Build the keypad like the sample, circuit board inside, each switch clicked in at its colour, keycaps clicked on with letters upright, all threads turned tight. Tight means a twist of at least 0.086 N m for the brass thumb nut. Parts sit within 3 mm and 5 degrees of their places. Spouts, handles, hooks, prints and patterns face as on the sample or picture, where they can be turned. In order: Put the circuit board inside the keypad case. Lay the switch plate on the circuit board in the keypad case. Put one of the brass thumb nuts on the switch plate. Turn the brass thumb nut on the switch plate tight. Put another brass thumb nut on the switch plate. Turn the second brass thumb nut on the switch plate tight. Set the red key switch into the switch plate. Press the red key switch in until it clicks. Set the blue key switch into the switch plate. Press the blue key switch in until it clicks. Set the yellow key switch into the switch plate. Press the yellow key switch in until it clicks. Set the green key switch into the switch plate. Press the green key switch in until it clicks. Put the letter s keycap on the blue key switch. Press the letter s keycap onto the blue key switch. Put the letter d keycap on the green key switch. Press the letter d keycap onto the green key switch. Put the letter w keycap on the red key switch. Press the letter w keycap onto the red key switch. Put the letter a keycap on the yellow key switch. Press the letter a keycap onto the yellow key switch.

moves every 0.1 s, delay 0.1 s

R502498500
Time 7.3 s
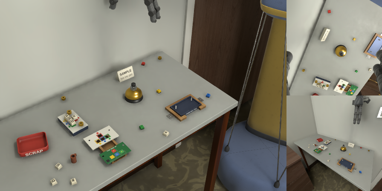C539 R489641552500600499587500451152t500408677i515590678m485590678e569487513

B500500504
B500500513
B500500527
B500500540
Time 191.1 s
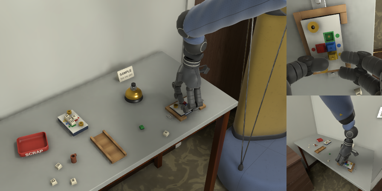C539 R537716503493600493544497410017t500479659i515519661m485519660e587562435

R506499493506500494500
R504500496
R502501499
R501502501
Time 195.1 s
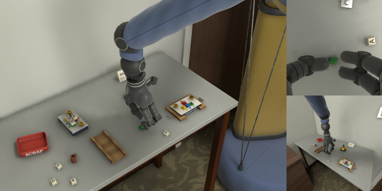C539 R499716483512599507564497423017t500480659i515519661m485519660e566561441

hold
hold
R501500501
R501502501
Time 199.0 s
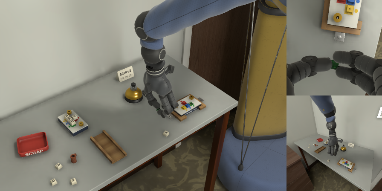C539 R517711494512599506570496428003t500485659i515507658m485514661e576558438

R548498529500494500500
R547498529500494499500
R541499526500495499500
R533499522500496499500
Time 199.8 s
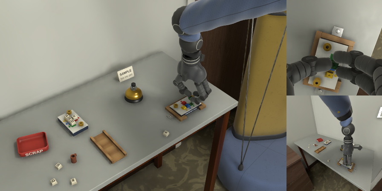C539 R546713512511599509578497438003t500485659i515507658m485514661e590564434

R501506501
hold
hold
hold
R501500502500498499500
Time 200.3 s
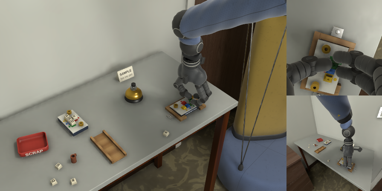C539 R546715512511599508578497438003t500485659i515507658m485514661e590567434

R501502502500496499500
R501505502499495500500
R501507501499496500500
R501505501
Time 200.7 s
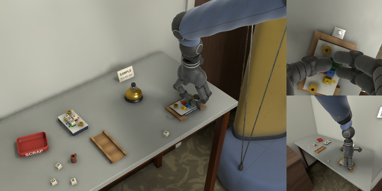C539 R546717512511599508582496443003t500485659i515507658m485514661e590569434

R500503501t500505498m500492496
hold
hold
hold
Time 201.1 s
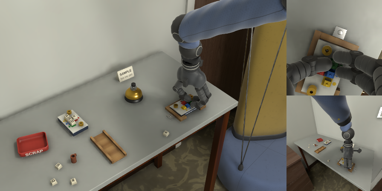C539 R546719512511599508582495443003t500485659i515507658m485513661e590571434

hold
Rt500502499m500496498
Rt500500499m500499500
Rt500498500i500502500m500502500
Rt500497500i500503500m500503500
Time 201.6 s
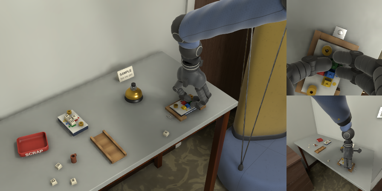C539 R546719512511599508582495443003t500484659i515507658m485513661e590571434

Rt500496500i500505500m500505500
R501499501t500496500i500509501m500505500
Ri500509501m500504499
Ri500507501m500502499
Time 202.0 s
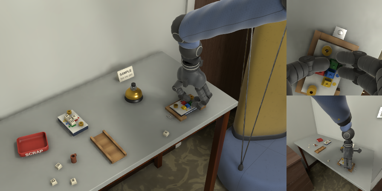C539 R546719512511599508582495443013t500480659i515513659m485518661e590571434

Rt500500499i500504501
hold
hold
hold
R501495501e497495500
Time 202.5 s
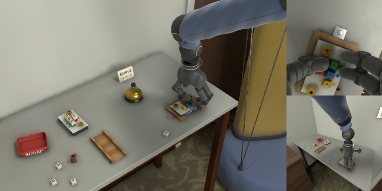C539 R546719512511599508582495443017t500480658i515519660m485519660e590571434

R501490501
R503489500499500502500
R506493496497500504500
R508498494495500506500
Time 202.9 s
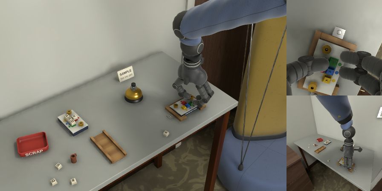C539 R546716512509599507582496443017t500480658i515519660m485519660e590568434

R508499493494500507500
R506500495495500506500
R503501498498500504500
R502502501
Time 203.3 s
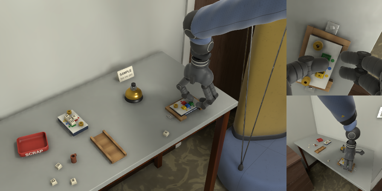C539 R549716509501600500582499443017t500480658i515519660m485519660e596568433

R501503501
R501504501
R501506500
R502508500t500499502
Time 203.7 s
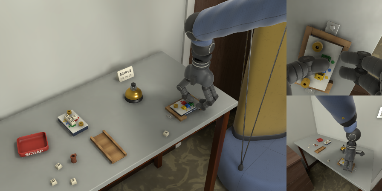C539 R549718509500600501582501443016t500481657i515519660m485519660e598570432

R502510499
R503512499499500499500t500498505
R504513499
Rt500497508
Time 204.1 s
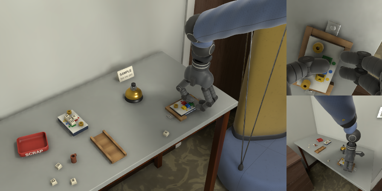C539 R548719509499600501582501443015t500481653i515519660m485519660e599571432

R504512498t500496510
Rt500496511
Rt500495512
Rt500495513
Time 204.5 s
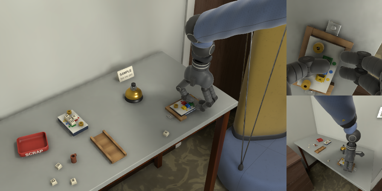C539 R548719509499600501582502443015t500482653i515519660m485519660e599572432

Rt500494513
Rt500493514
R505511498t500492514
R504508498t500491514
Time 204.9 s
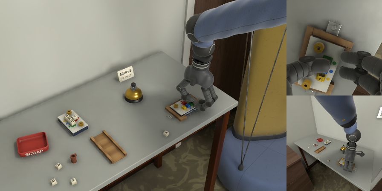C539 R548718509498600501582502443014t500482655i515519660m485519660e600571432

R504506498t500491513
R503504499t500491512
R502502500
R501500501
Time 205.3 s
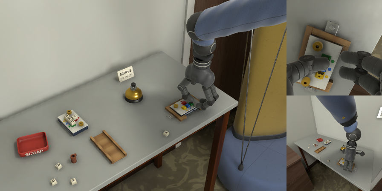C539 R549717508499600501582502443016t500480661i515519660m485519660e600570432

R500495500t500492506
R499486500499499499500t500492504
R494484498499495499500t500494501
R487489494500490499500t500502495
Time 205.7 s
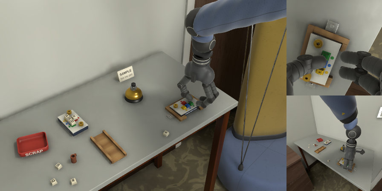C539 R548713508500600500583500444023t500473667i515519660m485519660e599566432

R477496487500483500500t500506492
R467499480500476500500t500506493
R460500476500471500500
R455499473500467500500e484503503
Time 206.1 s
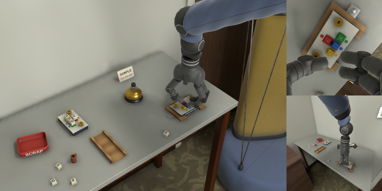C539 R537711501500600501596500471018t500479660i515519660m485519660e596564433

R453499472499465500500e483506503
R452499472499465500500e484511503
R452499473499466500500
R453499472499466501500
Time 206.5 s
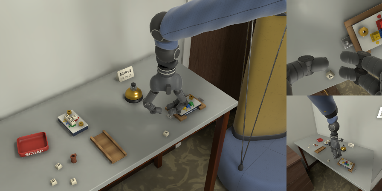C539 R516711489501600501598499522017t500479659i515519660m485519660e590566434

R453499472499465501500
R453499472499465501500
R453499472499466500500
R452499473499466500500
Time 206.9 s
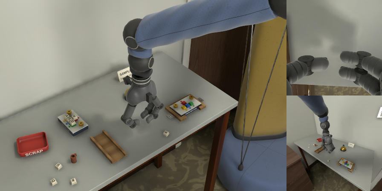C539 R495711476501600501574499568017t500479659i515519660m485519660e583572436

R452499473499465501500
R452498473499465501500
R453498472499465501500
R453499472499466500500
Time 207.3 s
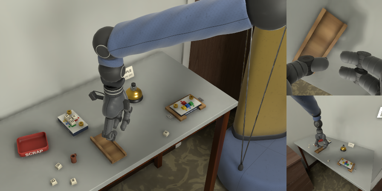C539 R474711464501600501530498595017t500479659i515519660m485519660e573580439

R452499472498466500500
R452499472498465500500
R453498472498465501500e452507524
R453498473498466501500e449501528
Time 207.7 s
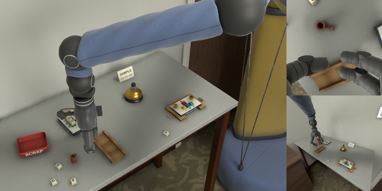C539 R453712451501600502478499598017t500479659i515519660m485519660e558588446

R456500475498469501500e451508531
R462505478498473501500
R473508483498480500500
R483508490499487500500
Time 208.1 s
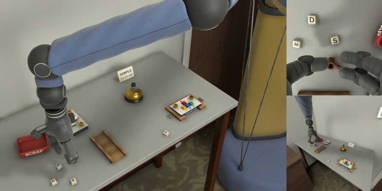C539 R435714440500600501438499579017t500479659i515519660m485519660e539590457

R492505495499493501500
R498502499
hold
hold
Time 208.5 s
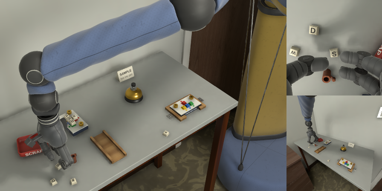C539 R431716438500600501431499573017t500479659i515519660m485519660e533594463

hold
R502500501499500500500
R502502502
R502505502499500500500
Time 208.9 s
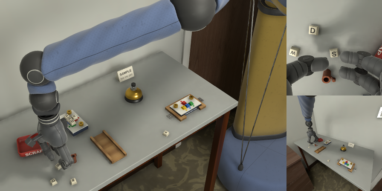C539 R431717438500600500432500573017t500479659i515519660m485519660e533594463

R502508502
R502509502
R502509502
R502506501
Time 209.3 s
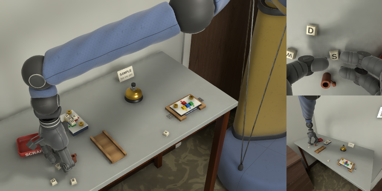C539 R432721438500600500432500573017t500479659i515519660m485519660e532596464

R501503501
hold
hold
R502498502
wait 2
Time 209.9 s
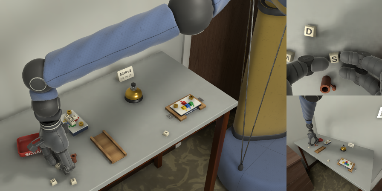C539 R431722438500600499432500573017t500479659i515519660m485519660e532598465

hold
R502498502
R503498502
hold
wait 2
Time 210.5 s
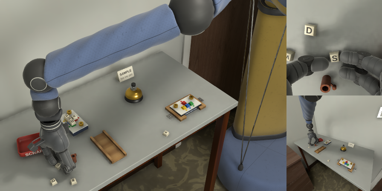C539 R432722438500600499432500573017t500479659i515519660m485519660e532598464

Rt500505499i500495500m500495500
hold
Rm500495500
Rt500503500i500495500m500495500
Rt500498500i500500501m500495500
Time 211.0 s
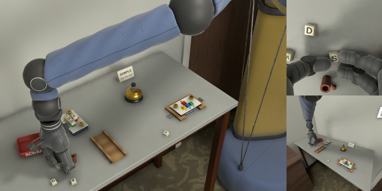C539 R432722438500600499432500573009t500483659i515515660m485515660e532598464

Rm500495500
Ri500501499m500495500
Rt500502499i500498499m500500499
Rt500505498i500496498m500500498
